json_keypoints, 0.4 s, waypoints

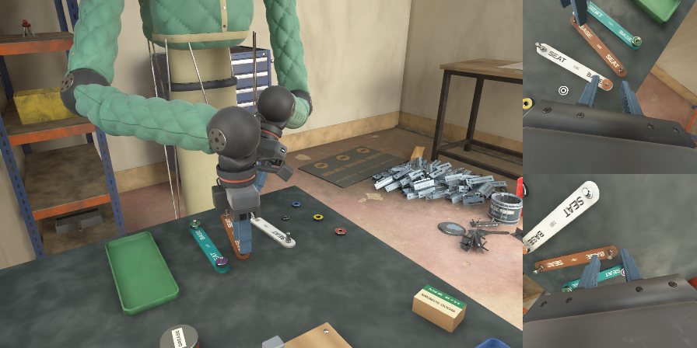R 883 -99 37, 0 0 -100, 100 0 0, 38. L 725 -46 59, 35 -48 -80, -80 -59 0, 38. Camera 1472 -227 433, -88 26 -40, 30 95 -4
{"right": {"points": [882.6, -98.9, 156.8, 853.6, -98.5, 36.8, 911.4, -98.5, 36.7]}, "left": {"points": [682.7, 11.8, 154.9, 702.0, -63.0, 58.5, 748.5, -28.6, 58.5]}}

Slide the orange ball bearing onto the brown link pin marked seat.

{"right": {"points": [882.8, -99.3, 143.9, 853.9, -98.8, 23.9, 911.8, -98.8, 23.9]}, "left": {"points": [682.6, 11.6, 155.0, 701.9, -63.1, 58.7, 748.4, -28.7, 58.7]}}
